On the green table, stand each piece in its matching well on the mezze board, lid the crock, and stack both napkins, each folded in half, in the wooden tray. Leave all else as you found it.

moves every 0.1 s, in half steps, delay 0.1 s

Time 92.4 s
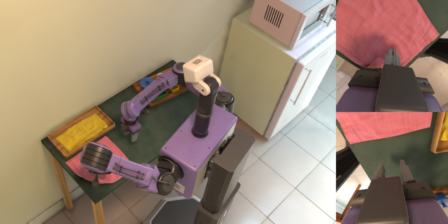C552 R476902528500600500434500575045e537844586 L445913485508595529596499474003e451788426

L494526500
L497520495
L495512483
L494506471
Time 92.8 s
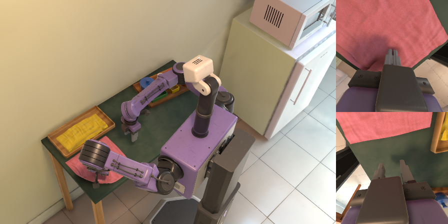C552 R476902528500600500434500575045e537844586 L444918485507595529597500477003e449791431

L492504463
L492504463
L495504474
hold
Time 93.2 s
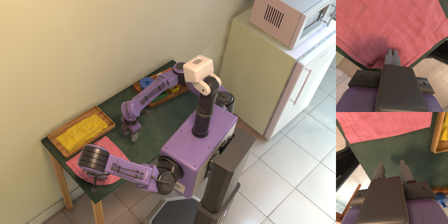C552 R476902528500600500434500575045e537844586 L442918480506595530597501477003e449792426

hold
hold
L498502484
L495502472
L496494478
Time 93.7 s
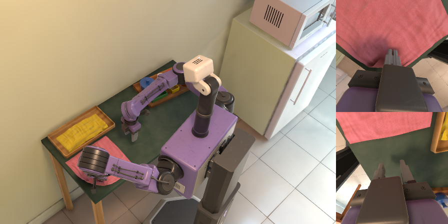C552 R476902528500600500434500575045e537844586 L442918479506595530597501477003e449792424

L499486496
L505486526
L509492541
L508504529
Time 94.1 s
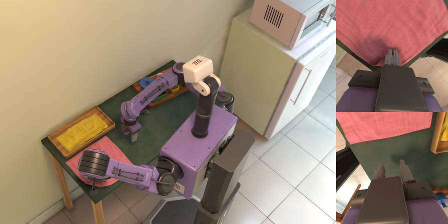C552 R476902528500600500434500575045e537844586 L442917477507595530597500477003e450791422

L502512499
L493512467
L487506445
L485502438
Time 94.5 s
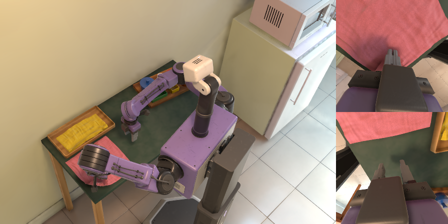C552 R476902528500600500434500575045e537844586 L442918479507595529597500477003e449791425

L487500435
L487500437
L487500437
L488500441
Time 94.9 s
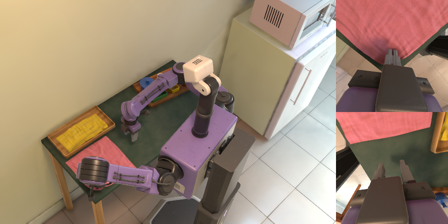C552 R476902528500600500434500575045e537844586 L440918468507595530597500477003e450792413

L490502447
L492502455
L492502461
hold
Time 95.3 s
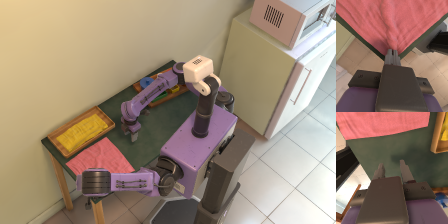C552 R476902528500600500434500575045e537844586 L438918459507595530597500477003e453794404

L496500486
hold
hold
hold
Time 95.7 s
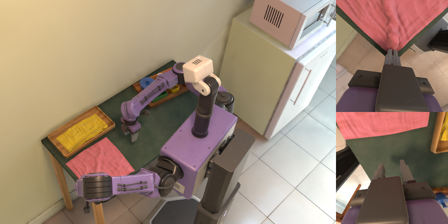C552 R476902528500600500434500575045e537844586 L437918456507595530597500477003e454794401

hold
R492500492 L499486502
R483502482 L499470504
R464506466 L495452514
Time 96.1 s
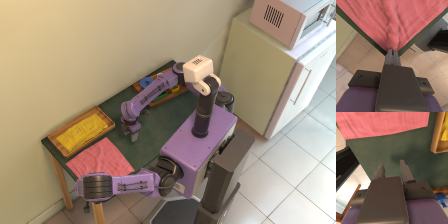C552 R476902528500600500434500575045e537844585 L437918456507595529597500477003e454794401

R450508451500502500500e453508455 L493446521498502501500
R436510441e442512439 L486456526494512502500
R434510439498504501500e443512435 L479472530489524505540
R445510451e454506444 L471486537486534508540
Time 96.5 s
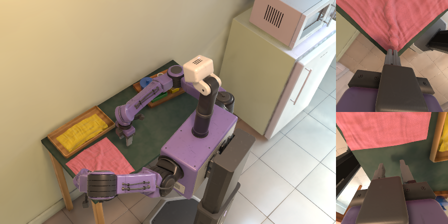C552 R468903521500600500434500575045e529845578 L436910459506596528597501475003e458789401

R462506465e468506459 L466490544482540511533
R480504480 L464490551482542511500
L463490554482542511500
L463490554484540509500e475510561
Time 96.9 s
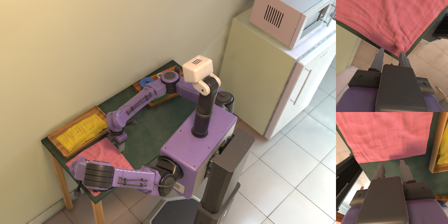C552 R460904514500600500435500576045e523846571 L430907465506598518589502455044e455788410

L461490554484540510500e477512560
L462490552484540510500
L464490549484538510500
L472492541488530508500
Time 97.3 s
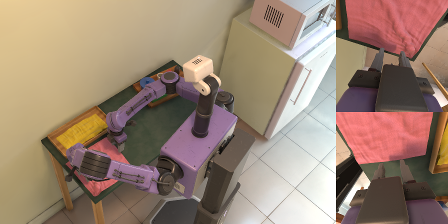C552 R460905514500600500435500576045e522846570 L424906474503600507576502435044e451790421

L479494530491522506500
hold
L495500505
hold
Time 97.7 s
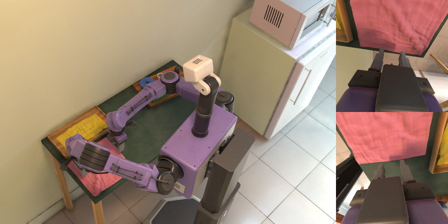C552 R460905514500600500435500576045e522846570 L420905480500600500565500424044e449791428

L501500502500500500500
hold
hold
hold
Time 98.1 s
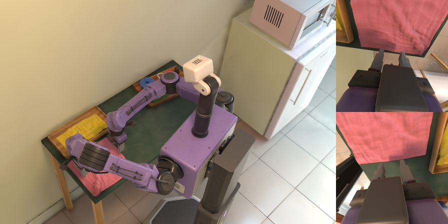C552 R460905514500600500435500576045e522846570 L420905480500600500565500424044e449791428

R500512500 L498512494
R500528500500498500500 L500528492500498500500
R500552500502496499500 L500550485
R498564501e504538491 L502564483500496500500
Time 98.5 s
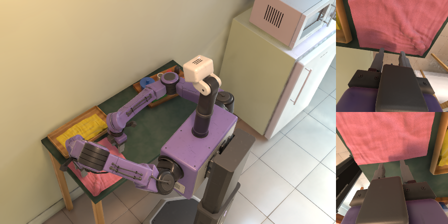C552 R460907514500600500435500576045e523847570 L420907480500600500565500424044e449792429

R500564500 L500564485
R500554500500498500500 L502554491
R500538500 L501538498
R500526500 L502526499
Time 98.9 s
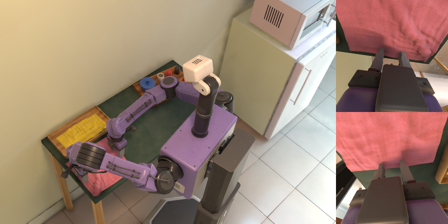C552 R460917514500600500434500575045e523852568 L420918477500600500567500425044e446796432

R500514500 L500514500
hold
hold
R500506500500500500490 L500506500499500498490
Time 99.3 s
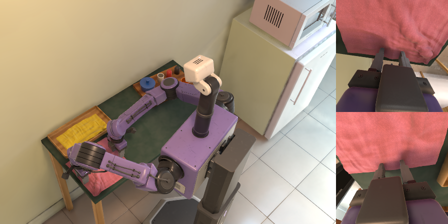C552 R460919514500600500433500575044e523854568 L420919478500600500567500425044e445798433

R499506498500500500490 L502506501500500500490
R498506499500500500490 L502506501500500500490
R496506499500500500490 L502506501500500500490
R494506500500500500490 L501506504499500498490
